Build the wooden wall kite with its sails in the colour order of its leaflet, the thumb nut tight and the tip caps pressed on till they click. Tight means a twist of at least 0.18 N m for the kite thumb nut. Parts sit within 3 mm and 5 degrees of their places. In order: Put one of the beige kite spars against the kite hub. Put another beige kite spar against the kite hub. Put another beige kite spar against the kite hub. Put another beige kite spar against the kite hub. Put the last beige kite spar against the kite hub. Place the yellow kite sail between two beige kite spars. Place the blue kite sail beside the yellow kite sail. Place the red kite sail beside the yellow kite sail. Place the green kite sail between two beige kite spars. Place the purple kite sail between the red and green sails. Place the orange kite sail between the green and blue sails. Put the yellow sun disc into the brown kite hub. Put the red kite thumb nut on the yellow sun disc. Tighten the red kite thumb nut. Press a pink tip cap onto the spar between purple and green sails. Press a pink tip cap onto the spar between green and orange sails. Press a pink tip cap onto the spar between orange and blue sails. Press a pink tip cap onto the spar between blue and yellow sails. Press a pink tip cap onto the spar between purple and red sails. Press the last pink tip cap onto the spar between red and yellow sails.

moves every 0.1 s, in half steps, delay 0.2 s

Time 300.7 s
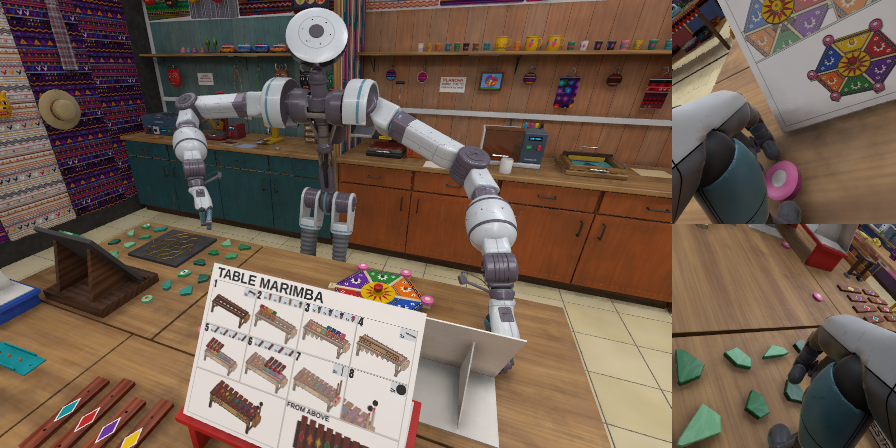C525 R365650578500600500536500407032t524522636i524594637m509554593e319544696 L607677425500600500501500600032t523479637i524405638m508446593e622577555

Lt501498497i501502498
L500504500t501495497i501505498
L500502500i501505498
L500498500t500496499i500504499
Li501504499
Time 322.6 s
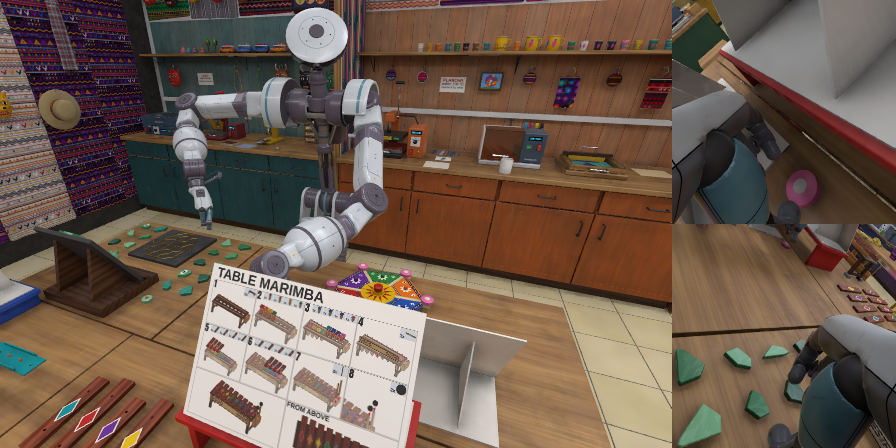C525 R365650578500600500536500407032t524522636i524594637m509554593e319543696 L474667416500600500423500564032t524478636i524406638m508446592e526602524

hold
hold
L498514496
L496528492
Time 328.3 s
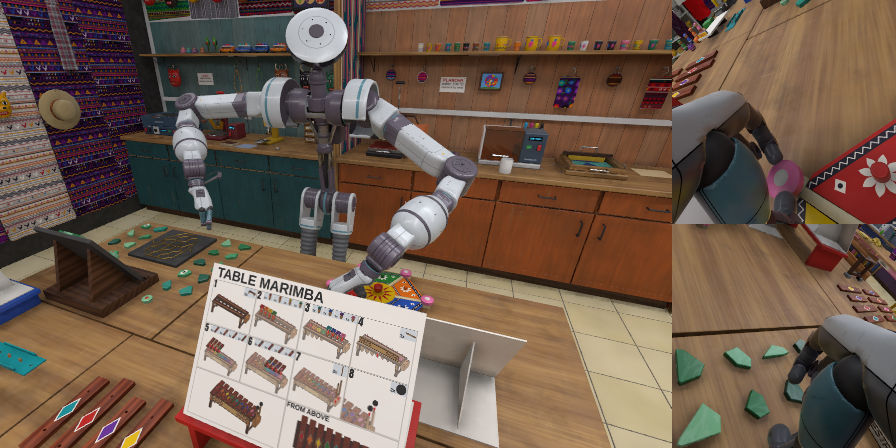C525 R365650578500600500536500407032t524522636i524594637m509554593e319544696 L505669465500600500599500516019t524470634i526415636m509444578e607583542

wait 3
L502504502
L502506502
L500508502
L500506500
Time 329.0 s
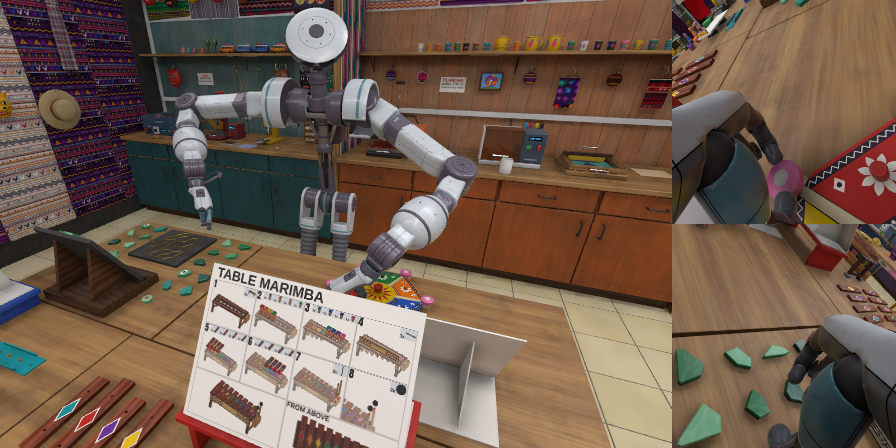C525 R365650578500600500536500407032t524522636i524594637m509554593e319544696 L506670465500600501599500516019t524470634i526415636m509444578e607583542

L500508500t502484494
L500508500
hold
L500502500
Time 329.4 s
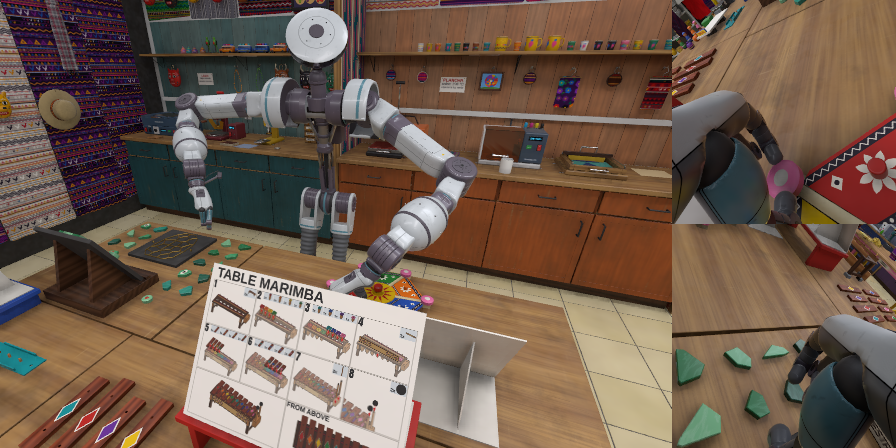C525 R365650578500600500536500407032t524522636i524594637m509554593e319544696 L505672465500600501599500516019t525470634i526415636m509444578e607584542

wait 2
L500506500
L500512500
L500516500
L500518500
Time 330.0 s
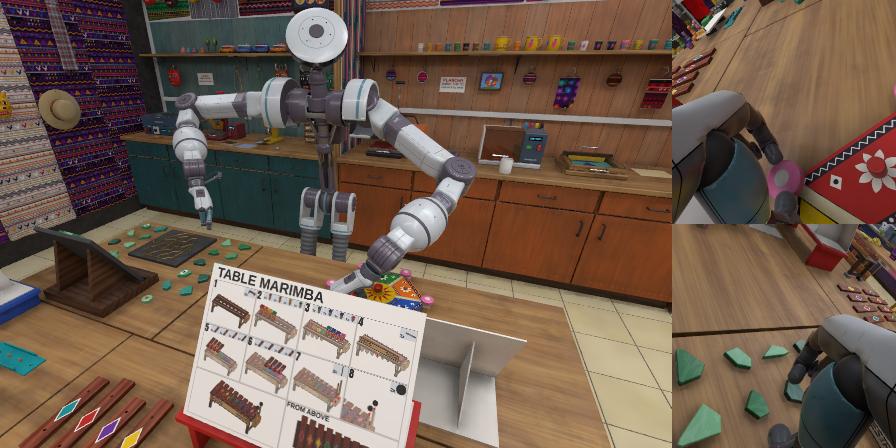C525 R365650578500600500536500407032t524522636i524594637m509554593e319544696 L505673465500600500599500516019t525470634i526415635m509444578e606585542

L500524502500500500500
L500526502
hold
L500524500
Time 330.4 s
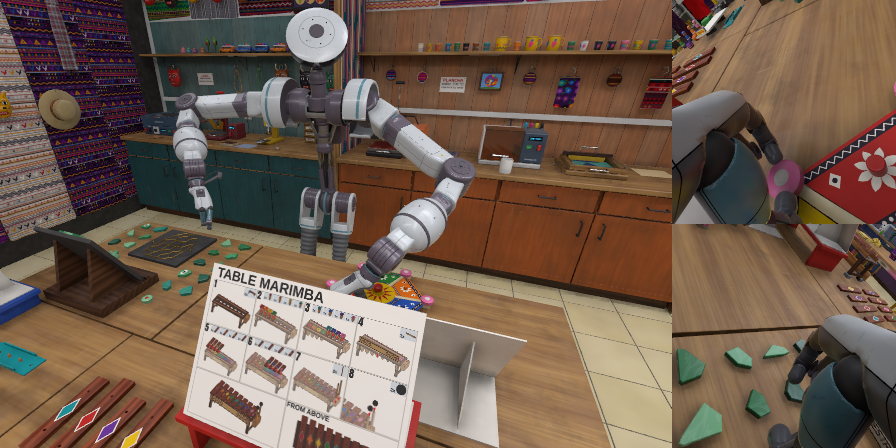C525 R365650579500600500536500407032t524522636i524594637m509554593e319544696 L506673465500600500599500516020t525470633i526415635m509444578e606585543

hold
L500524500
L500522500t500488497i501513495
L500512500t500496499i500505499
L500504500t500501500i500500501
L500502500i501500500
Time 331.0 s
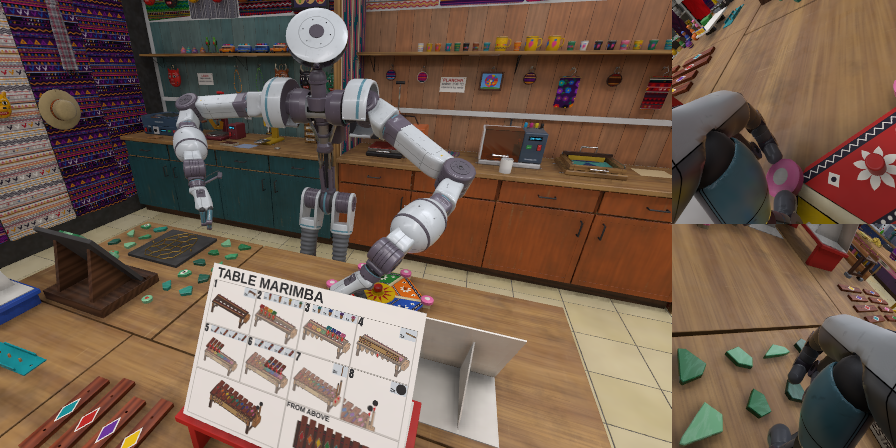C525 R365650579500600500536500407032t524522636i524594637m509554593e319544696 L506673465501600500599499516020t524469632i525414635m509444578e606585543

Lt501502500i501499500
L500500500t500502500
L500492502t500504501i499497500
L498464504t499507504i498492502m500501504
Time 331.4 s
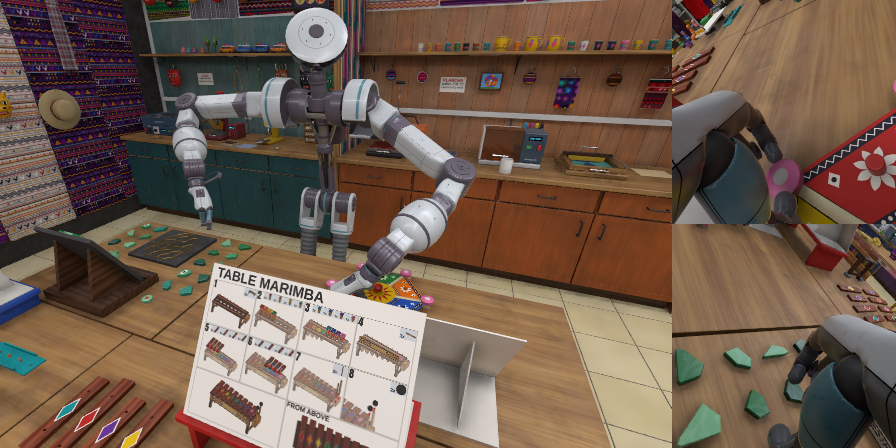C525 R365650578500600500536500407032t524522636i524594637m509554593e319543696 L506673465500600500599500516022t525471632i526413635m509444578e606585543

L498434514i498493503m500502509e524462502
L496410540m500502509e542446510
L492402570500500500500m500500509
L490404590t500500501
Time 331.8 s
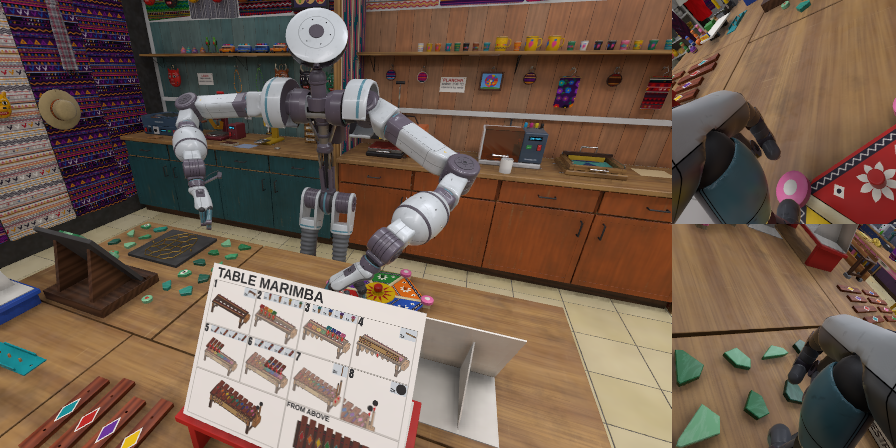C525 R365650578500600500536500407032t524522636i524594637m509554593e319543696 L505661469500600500599500516032t524478636i524405638m509446586e611578544

L488412592m500500504
L490434574m500500502
L494458552
L498480526
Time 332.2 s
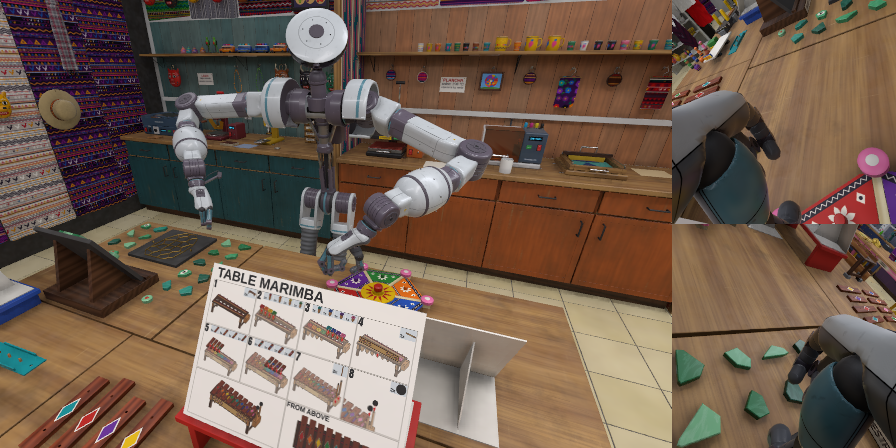C525 R365650578500600500536500407032t524522636i524594637m509554593e319543696 L503643486500600499599500516032t524478637i524405638m509446592e621568549

hold
hold
hold
hold
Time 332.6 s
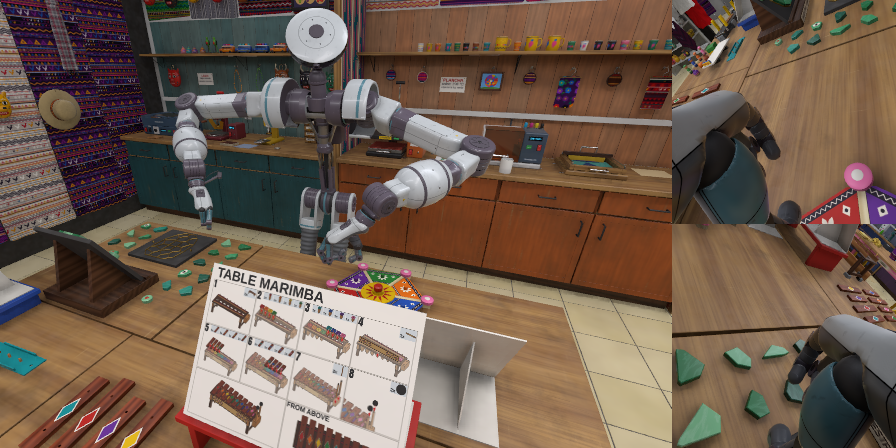C525 R365650578500600500536500407032t524522636i524594637m509554593e319543696 L503640490500600500599500516032t524478637i524405638m509446593e623566551

hold
hold
hold
hold
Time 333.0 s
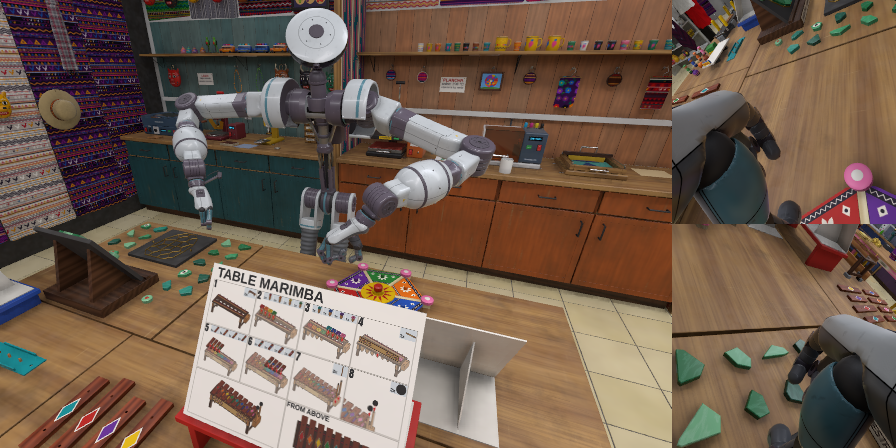C525 R365650578500600500536500407032t524522636i524594637m509554593e319543696 L503640490500600500599500516032t524478637i524405638m509446593e623566550

hold
hold
hold
hold
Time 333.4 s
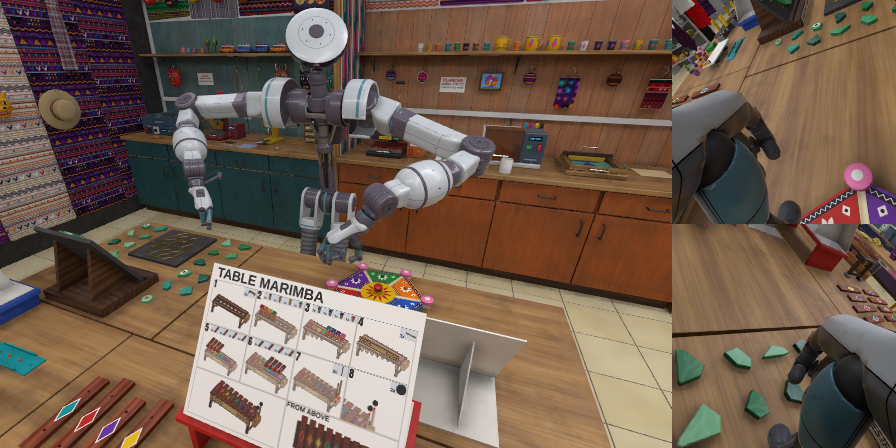C525 R365650578500600500536500407032t524522636i524594637m509554593e319543696 L503640490500600500599500516032t524478637i524405638m509446593e623566550

done
